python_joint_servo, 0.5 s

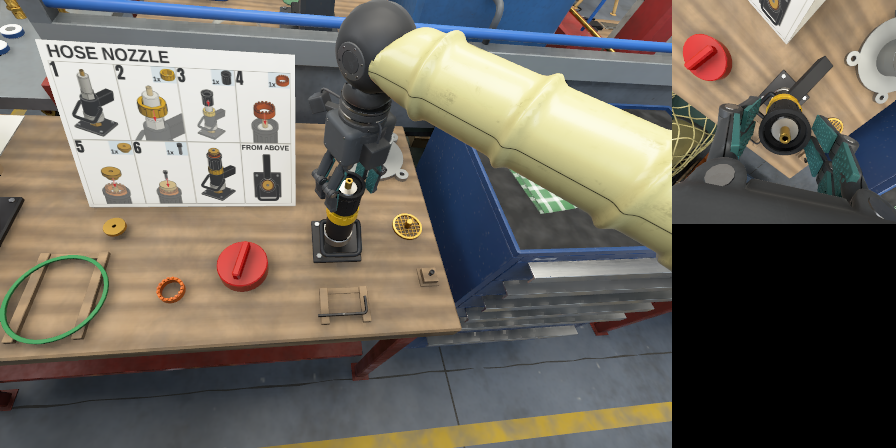R joints 138 58 46 100 -68 -85 -168, 718 -430 187, 1 -1 -100, 33 -94 1, 69. Torso joints 553. Camera 402 -285 599, 50 -22 -84, -24 -96 11
arm.servo_j([2.403, 1.012, 0.803, 1.742, -1.186, -1.488, -2.932])
arm.gripper.move(0.069)
torso.move(0.553)

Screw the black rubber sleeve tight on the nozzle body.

arm.servo_j([2.405, 1.012, 0.802, 1.742, -1.185, -1.489, -2.828])
arm.gripper.move(0.049)
torso.move(0.552)
